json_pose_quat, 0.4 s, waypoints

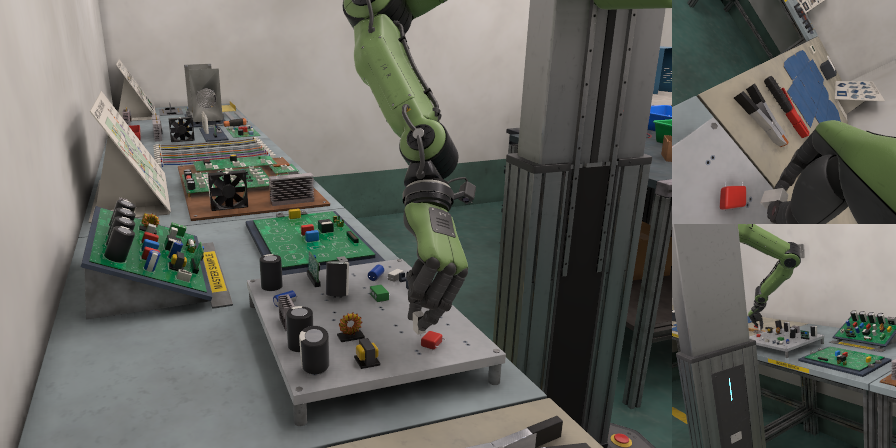R 303 -498 53, 4 -38 -92, 100 9 0, 2, tips 16 34 124, 18 57 125, 6 44 63, -10 42 56. Base. Camera 942 -751 414, -92 21 -33, 23 97 -2
{"arm": {"position": [0.303, -0.498, 0.053], "rotation": [0.143, 0.660, 0.726, -0.131], "gripper": 0.002, "thumb": [0.016, 0.034, 0.124], "index": [0.018, 0.057, 0.125], "middle": [0.006, 0.044, 0.063], "ring": [-0.010, 0.042, 0.056]}, "base": [0.000, 0.000, 0.000]}

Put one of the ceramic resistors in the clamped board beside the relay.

{"arm": {"position": [0.294, -0.512, 0.058], "rotation": [0.148, 0.590, 0.786, -0.114], "gripper": 0.000, "thumb": [0.020, 0.052, 0.118], "index": [0.020, 0.039, 0.117], "ring": [-0.010, 0.041, 0.056]}}
